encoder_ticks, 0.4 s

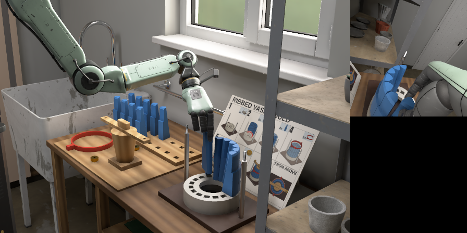R joints 31 24 75 -43 -99 102, 489 -415 223, 7 -17 -98, -72 -69 7, 9, tips 20 35 148, 21 74 150, 9 53 76, -14 51 68. Torso joints 831. Camera -701 -1155 814, 75 56 -35, 59 -80 0
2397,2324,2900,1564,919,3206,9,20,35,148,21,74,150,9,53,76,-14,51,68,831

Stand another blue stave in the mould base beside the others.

2395,2355,2845,1560,902,3258,0,22,53,143,24,55,143,9,53,76,-14,51,68,831
